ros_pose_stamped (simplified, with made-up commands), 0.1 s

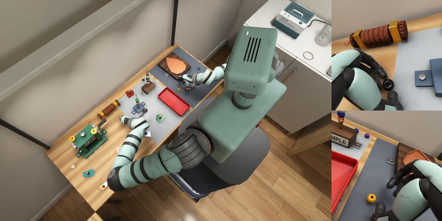R 343 -124 852, 8 36 -93, 97 -22 0, 17, tips 14 19 90, 14 60 91, 6 37 62. L 418 225 819, 20 -32 -93, -84 -55 0, 15, tips 14 -20 91, 14 -59 92, 6 -36 63. Base. Camera -21 432 1970, 26 -31 -91, -71 -70 3
right_pose: {position: {x: 0.3431, y: -0.1242, z: 0.8517}, orientation: {x: -0.768, y: -0.612, z: -0.147, w: 0.119}}
right_gripper: {position: 0.0168}
right_thumb: {thumb_x: 0.0141, thumb_y: 0.0187, thumb_z: 0.0904}
right_index: {index_x: 0.0142, index_y: 0.0595, index_z: 0.0914}
right_middle: {middle_x: 0.0056, middle_y: 0.0368, middle_z: 0.0619}
left_pose: {position: {x: 0.4180, y: 0.2249, z: 0.8186}, orientation: {x: 0.863, y: -0.467, z: 0.169, w: 0.093}}
left_gripper: {position: 0.0150}
left_thumb: {thumb_x: 0.0140, thumb_y: -0.0199, thumb_z: 0.0905}
left_index: {index_x: 0.0140, index_y: -0.0586, index_z: 0.0918}
left_middle: {middle_x: 0.0056, middle_y: -0.0364, middle_z: 0.0626}
base: {forward: 0.0000, left: 0.0000, turn_left: 0.000}

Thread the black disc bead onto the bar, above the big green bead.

right_pose: {position: {x: 0.3431, y: -0.1240, z: 0.8518}, orientation: {x: -0.768, y: -0.612, z: -0.148, w: 0.118}}
right_thumb: {thumb_x: 0.0135, thumb_y: 0.0190, thumb_z: 0.0904}
right_index: {index_x: 0.0142, index_y: 0.0596, index_z: 0.0914}
right_middle: {middle_x: 0.0056, middle_y: 0.0369, middle_z: 0.0612}
left_gripper: {position: 0.0104}
left_thumb: {thumb_x: 0.0140, thumb_y: -0.0222, thumb_z: 0.0904}
left_index: {index_x: 0.0146, index_y: -0.0537, index_z: 0.0918}
left_middle: {middle_x: 0.0056, middle_y: -0.0363, middle_z: 0.0626}
base: {forward: -0.0001, left: 0.0000, turn_left: 0.000}
